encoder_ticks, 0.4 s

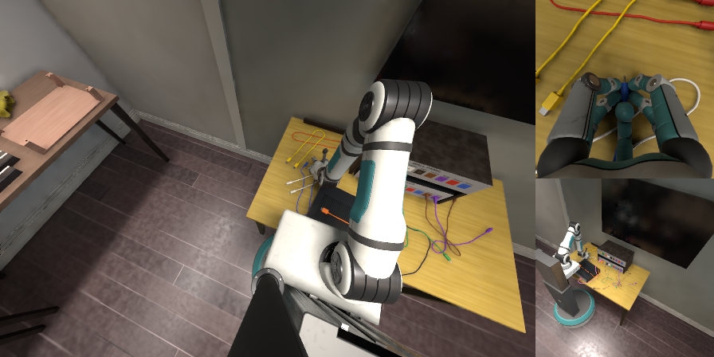R joints -16 52 129 1 -42 143, 541 134 775, 64 17 -75, -43 -73 -53, 23, tips 0 -23 146, 21 -7 147, 10 11 146, 12 -17 93, -13 -6 146. Torso joints 714. Base. Camera -2 210 1637, 39 16 -91, 37 -93 0
1870,2635,3521,2054,1566,3680,23,0,-23,146,21,-7,147,10,11,146,12,-17,93,-13,-6,146,714,0,0,2048

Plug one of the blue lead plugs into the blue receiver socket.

1870,2639,3519,2054,1567,3681,7,0,-24,146,23,-8,147,-2,3,137,12,-17,94,-2,2,138,713,0,0,2048
